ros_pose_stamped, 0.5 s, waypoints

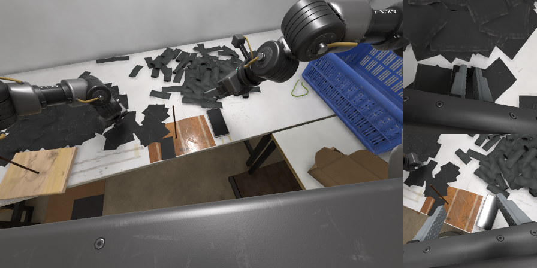R 518 -114 286, 51 43 -74, 64 -77 0, 90. L 620 340 25, 38 27 -88, 63 -78 3, 13. Base. Camera 118 -8 665, 51 -6 -86, -12 -99 0
right_pose: {position: {x: 0.5179, y: -0.1141, z: 0.2856}, orientation: {x: -0.877, y: -0.319, z: -0.338, w: 0.123}}
right_gripper: {position: 0.0900}
left_pose: {position: {x: 0.6197, y: 0.3396, z: 0.0255}, orientation: {x: -0.912, y: -0.329, z: -0.234, w: 0.066}}
left_gripper: {position: 0.0131}
base: {forward: 0.0000, left: 0.0000, turn_left: 0.000}

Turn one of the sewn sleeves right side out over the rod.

right_pose: {position: {x: 0.5177, y: -0.1143, z: 0.2855}, orientation: {x: -0.877, y: -0.319, z: -0.338, w: 0.123}}
left_pose: {position: {x: 0.6199, y: 0.3391, z: 0.0156}, orientation: {x: -0.912, y: -0.329, z: -0.236, w: 0.065}}
left_gripper: {position: 0.0061}
